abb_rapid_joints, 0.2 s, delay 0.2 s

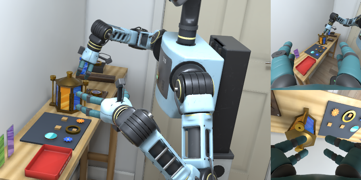R joints 30 74 -20 138 -108 97 146, 400 -284 1040, 33 -3 -94, 9 100 0, 37, tips 19 -26 110, 19 27 111, -19 26 111, -19 -26 111. L joints -5 31 46 127 -56 93 -132, 343 264 1185, 33 -94 -11, -94 -33 -3, 112, tips 19 66 131, 19 -66 131, -19 -66 131, -19 66 131. Torso joints 730. Base. Camera 412 1252 1632, -15 -91 -38, -99 12 10
T_ROB_R: MoveAbsJ [29.9,74.4,-20.0,138.3,-108.1,96.7,146.3], vmax, fine, tool0;
T_ROB_R: g_MoveTo 36.6;
T_ROB_R: Set_thumb [18.6,-26.1,110.4];
T_ROB_R: Set_index [18.6,26.7,111.0];
T_ROB_R: Set_middle [-18.6,26.1,110.6];
T_ROB_R: Set_ring [-18.6,-26.0,110.6];
T_ROB_L: MoveAbsJ [-5.5,31.0,46.3,127.3,-56.1,92.6,-132.3], vmax, fine, tool0;
T_ROB_L: g_MoveTo 111.7;
T_ROB_L: Set_thumb [18.6,66.1,131.0];
T_ROB_L: Set_index [18.6,-66.1,131.0];
T_ROB_L: Set_middle [-18.6,-66.1,131.0];
T_ROB_L: Set_ring [-18.6,66.2,131.0];
Set_torso [729.5];
Set_base [0.0,0.0,0.0];

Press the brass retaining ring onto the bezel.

T_ROB_R: MoveAbsJ [38.8,51.5,-40.1,132.6,-125.7,101.3,140.7], vmax, fine, tool0;
T_ROB_R: Set_thumb [18.6,-26.1,109.7];
T_ROB_R: Set_index [18.6,27.0,111.0];
T_ROB_R: Set_middle [-18.6,25.9,110.2];
T_ROB_R: Set_ring [-18.6,-26.2,110.7];
T_ROB_L: MoveAbsJ [-5.5,30.9,46.4,127.4,-56.0,92.6,-132.3], vmax, fine, tool0;
Set_base [0.0,0.1,0.0];
